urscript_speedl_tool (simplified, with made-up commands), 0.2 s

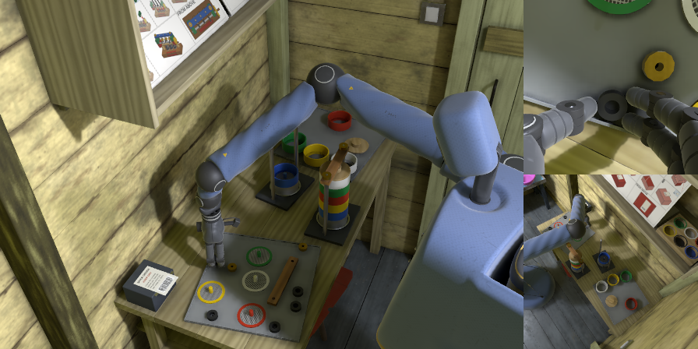R -218 1402 1243, -1 100 0, 5 0 -100, 28, tips 0 -26 177, 15 26 178, -15 24 178. Base. Camera 1432, -3 65 76, 100 5 0

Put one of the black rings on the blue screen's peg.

speedl(in_tool([0.000, 0.000, 0.000, 0.00, 0.00, 0.00]), a=5)
rq_move(237)
set_thumb([0.000, 0.012, 0.000])
set_index([0.000, -0.007, -0.001])
set_middle([0.000, -0.016, 0.000])
set_base([0.000, 0.000, 0.00])
